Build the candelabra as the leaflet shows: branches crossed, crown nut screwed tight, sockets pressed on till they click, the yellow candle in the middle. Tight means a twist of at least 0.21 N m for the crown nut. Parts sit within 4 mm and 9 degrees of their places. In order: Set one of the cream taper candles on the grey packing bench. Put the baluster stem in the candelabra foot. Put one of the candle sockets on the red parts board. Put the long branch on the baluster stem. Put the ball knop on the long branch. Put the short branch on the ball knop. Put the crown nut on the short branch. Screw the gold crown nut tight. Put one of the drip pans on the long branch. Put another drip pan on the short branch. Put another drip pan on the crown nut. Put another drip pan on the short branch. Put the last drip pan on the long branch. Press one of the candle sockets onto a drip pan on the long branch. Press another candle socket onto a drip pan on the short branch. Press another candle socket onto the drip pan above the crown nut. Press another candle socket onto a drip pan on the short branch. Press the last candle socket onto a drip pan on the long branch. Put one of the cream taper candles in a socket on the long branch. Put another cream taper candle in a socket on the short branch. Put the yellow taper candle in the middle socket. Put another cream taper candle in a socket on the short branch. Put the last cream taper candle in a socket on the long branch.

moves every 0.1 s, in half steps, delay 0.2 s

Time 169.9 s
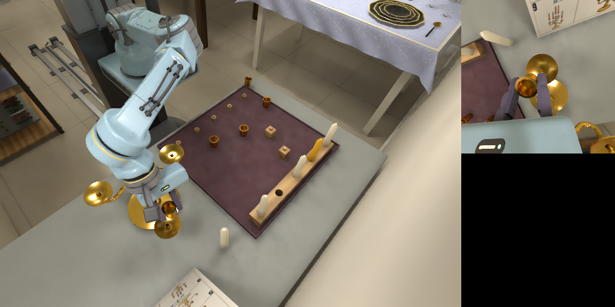C555 R470631300527590465421500439028e471588396

R494514487501498498500
R500516494
R499518497
R500518500
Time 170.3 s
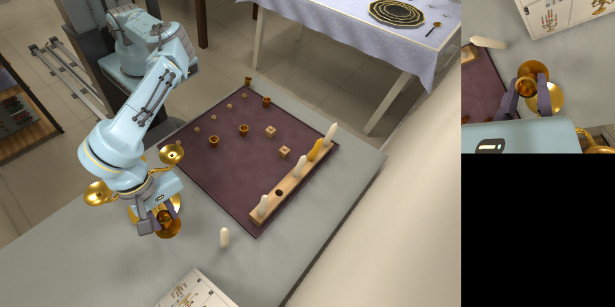C555 R468633295527590466421501438028e467591393

R499520502
R499524502
R500526500
R500522500
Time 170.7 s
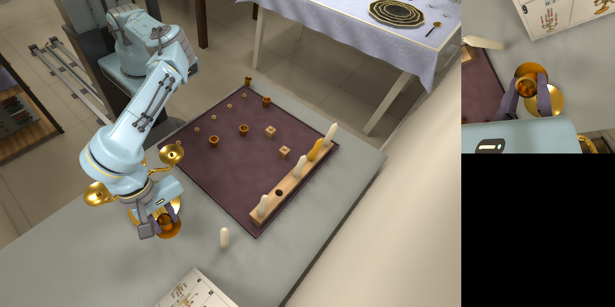C555 R467636295528590465421501439028e468592393

R500518500
R500510500
R502504501
R499500502
